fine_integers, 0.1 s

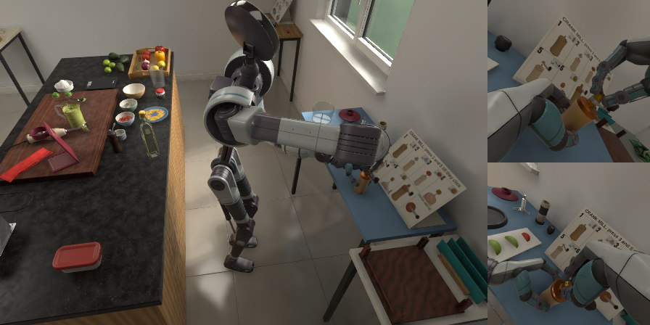R 650 -4 1018, -1 0 -100, 81 59 -1, 9, tips 21 40 153, 33 68 154, 9 70 154. L 647 2 912, 41 -88 -26, -91 -42 1, 45, tips 22 -24 153, 33 -89 155, 9 -89 155. Base. Camera 217 -1126 2036, -12 71 -69, 99 17 0
64953,-371,101776,-14212,-27953,105,899,2142,3982,15266,3327,6834,15429,899,7008,15396,64684,150,91239,17531,-11143,13383,4450,2179,-2422,15317,3323,-8883,15516,898,-8940,15493,0,0,0

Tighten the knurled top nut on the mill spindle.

64947,-366,101782,-18324,-25499,199,0,2175,5772,14677,3146,6010,15118,866,6219,15076,64665,198,91213,17510,-11111,13394,2942,2439,-5989,14330,3119,-7049,15081,798,-7193,14928,-2,18,4
